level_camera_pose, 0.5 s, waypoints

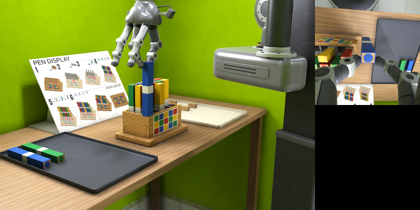R -37 142 1154, 1 100 -7, -58 -5 -81, 24, tips 0 -24 176, 30 107 171, 0 23 178, -30 106 171. Base. Camera 433, 0 24 97, 100 0 0
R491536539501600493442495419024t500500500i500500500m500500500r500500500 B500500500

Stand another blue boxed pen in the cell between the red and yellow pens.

R499536562502600493442496419009t500503499m500494498
